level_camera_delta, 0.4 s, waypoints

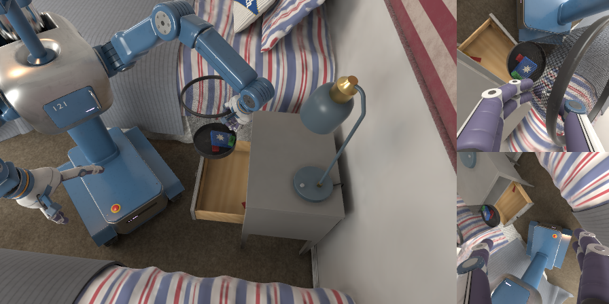R -357 625 298, 27 91 31, -60 41 -69, 126, tips 0 -75 145, 12 73 147, -12 74 147. L 18 731 634, -30 88 36, -55 -47 69, 0, tips 0 10 144, 12 -7 144, -12 -8 144. Camera 1256, 1 83 56, 100 -2 0

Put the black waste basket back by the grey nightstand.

R499500500500500500500t500500500i500500500m500500500 L558481549502555500499t500481489i500514494m500512495
